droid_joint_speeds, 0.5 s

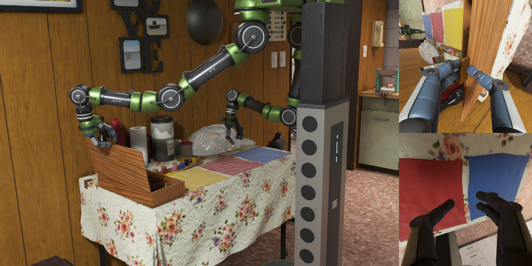R joints -2 2 107 23 -105 103, 467 -209 118, -2 -31 -95, -7 -95 31, 39, tips 0 -29 145, 12 27 147, -12 27 147. L joints 43 50 51 4 -104 -137, 553 556 257, -7 -71 -70, 6 70 -71, 5, tips 0 11 145, 12 -11 147, -12 -11 146. Torso joints 674. Base. Camera -782 1545 647, 64 -74 -22, -76 -65 -3

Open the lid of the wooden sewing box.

[0.00, 0.00, 0.00, 0.00, 0.00, 0.00, 0.69, 0.000, 0.000, 0.000, 0.000, 0.000, 0.000, 0.000, 0.000, 0.000, 0.00, 0.00, -0.02, 0.00, 0.01, 0.00, 1.00, 0.000, 0.003, 0.002, 0.000, 0.000, 0.000, 0.000, 0.000, 0.000, 0.000, 0.000, 0.000, 0.000]
